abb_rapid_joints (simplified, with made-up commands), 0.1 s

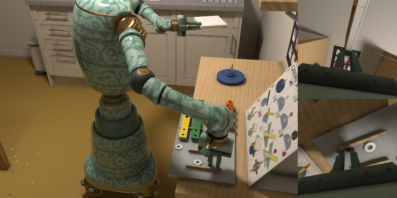R joints 130 107 -127 58 -122 95 -124, 202 -769 26, 1 0 -100, -77 64 -1, 16. L joints 68 42 -90 125 -9 -75 -155, 539 73 175, 94 -35 -3, 3 0 100, 15. Torso joints 311. Base. Camera -225 -1453 870, 23 79 -57, 95 -31 -5
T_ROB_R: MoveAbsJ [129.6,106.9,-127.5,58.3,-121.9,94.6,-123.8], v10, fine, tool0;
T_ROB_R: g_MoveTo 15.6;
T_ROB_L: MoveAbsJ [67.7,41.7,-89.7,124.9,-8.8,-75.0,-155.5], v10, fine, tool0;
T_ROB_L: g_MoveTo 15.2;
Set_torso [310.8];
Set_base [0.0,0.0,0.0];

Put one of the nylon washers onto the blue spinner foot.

T_ROB_R: MoveAbsJ [123.7,109.9,-117.7,64.0,-125.9,99.2,-124.4], v400, fine, tool0;
T_ROB_R: g_MoveTo 37.6;
T_ROB_L: MoveAbsJ [67.7,41.8,-89.7,125.0,-9.1,-75.0,-155.5], v10, fine, tool0;
T_ROB_L: g_MoveTo 7.4;
Set_base [0.0,0.1,0.0];
